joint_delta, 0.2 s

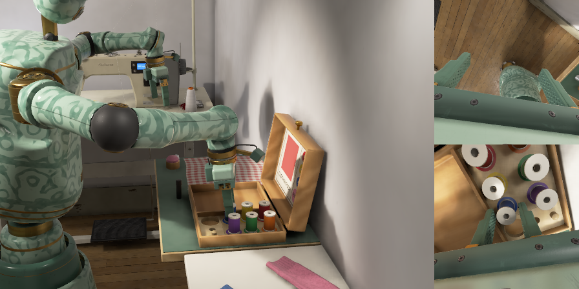R joints 105 59 -104 103 -124 89 -148, 534 -325 52, 13 -3 -99, -22 -98 0, 38. L joints 101 85 -81 126 127 -115 95, 407 391 145, 9 3 -99, 29 -96 -1, 110. Torso joints 239. Base. Camera 327 -1482 619, 14 93 -33, 99 -15 0

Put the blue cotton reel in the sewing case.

R500500500501500500500504
